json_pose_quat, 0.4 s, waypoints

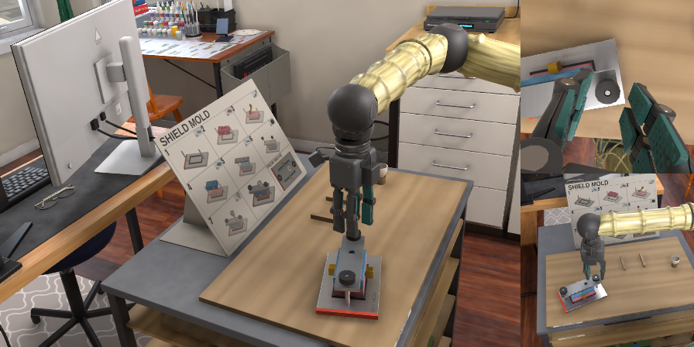R 585 274 122, 0 0 -100, -10 -99 0, 42. Camera 176 1083 698, 55 -70 -46, -81 -58 -9
{"arm": {"position": [0.585, 0.274, 0.122], "rotation": [0.000, 0.999, -0.051, 0.000], "gripper": 0.042}}

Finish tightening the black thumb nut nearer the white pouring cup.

{"arm": {"position": [0.584, 0.273, 0.112], "rotation": [0.000, 0.999, -0.052, 0.000]}}
